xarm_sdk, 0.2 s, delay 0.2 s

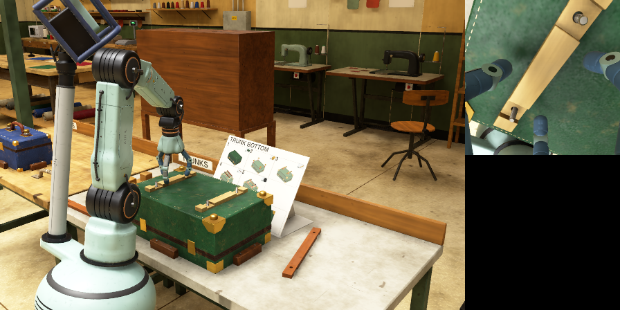R 288 120 205, 1 5 -100, 2 -100 -5, 84, tips 0 -43 146, 48 25 146, -48 25 147. Base. Camera -729 -1068 774, 71 63 -31, 66 -75 -1
arm.set_servo_cartesian([287.8, 120.2, 204.7, -177.2, -0.8, 1.3])
arm.set_gripper_position(505)
arm.move_thumb(0.0, -42.7, 146.4)
arm.move_index(47.8, 25.1, 146.5)
arm.move_middle(-48.0, 24.9, 146.6)
base.move(0.0, 0.0, 0.0)

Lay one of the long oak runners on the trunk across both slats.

arm.set_servo_cartesian([261.2, 130.6, 231.5, -176.0, -6.7, 16.2])
arm.set_gripper_position(406)
arm.move_thumb(0.0, -43.0, 146.4)
arm.move_index(36.1, 20.8, 146.5)
arm.move_middle(-36.9, 21.2, 146.6)
